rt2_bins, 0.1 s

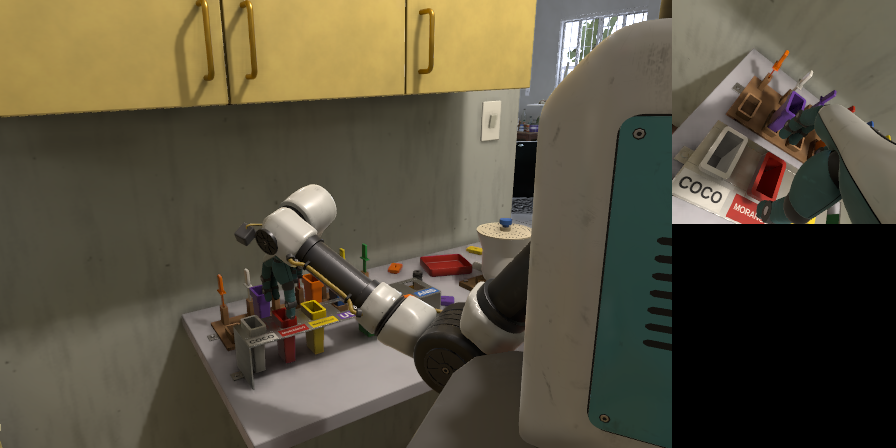R 560 -318 120, 1 2 -100, 86 -51 -1, 74, tips 15 1 124, 23 90 125, 7 91 125, -10 40 60, -22 40 55. Base. Camera 31 338 517, 50 -82 -28, -86 -52 -3

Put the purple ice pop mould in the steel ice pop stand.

0 142 120 133 127 128 130 62 128 129 128 128 128 128 128 128 128 128 127 128 128 128 129 128 128 128
